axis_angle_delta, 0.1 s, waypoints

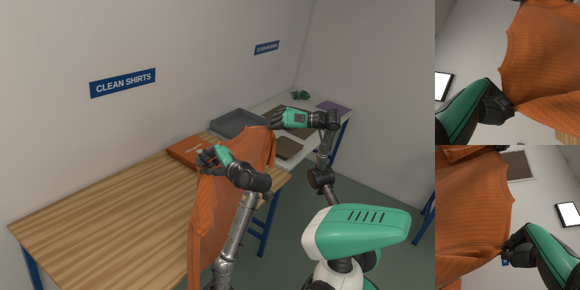R 493 -188 1428, 77 -16 -62, 47 79 38, 0, tips 15 43 125, 21 55 127, 5 43 123, -12 47 122, -28 49 110. L 494 221 1431, 76 18 -62, -50 78 -38, 0, tips 14 -38 125, 20 -52 126, 4 -50 126, -12 -47 122, -27 -49 110. Base. Camera 43 823 1964, 49 -71 -51, -78 -62 11

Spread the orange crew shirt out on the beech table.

right position: 0.1 0.0 0.0; rotation: -0.27 0.71 -0.65 0.1; gripper: 0.0; thumb: 0.4 3.3 -1.7; index: -0.1 -2.1 -0.9; middle: 0.0 -0.4 -0.3; ring: 0.0 0.0 0.0; little: 0.0 0.0 0.0
left position: 0.2 0.1 -0.1; rotation: 0.49 0.86 -0.13 0.9; thumb: 0.5 -3.5 -1.7; index: 0.0 2.0 -0.9; middle: 0.1 1.1 -0.6; ring: 0.0 0.0 0.0; little: 0.0 0.0 0.0
base: 0.0 0.0 0.0
